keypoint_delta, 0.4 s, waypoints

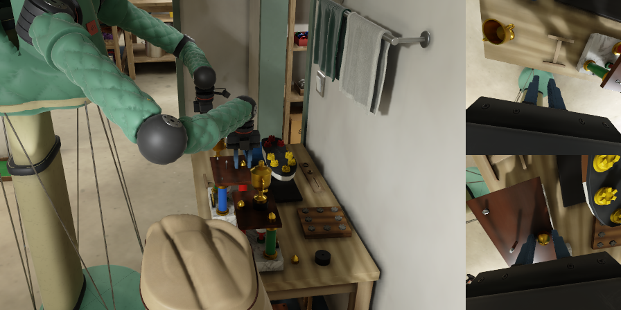R 32 796 1448, -1 100 1, 100 1 10, 34. L -106 767 1682, 0 100 0, 14 0 -99, 18. Base. Camera 980, 0 46 89, 100 0 0

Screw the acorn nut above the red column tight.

R501499501516501464482501533 L500500500
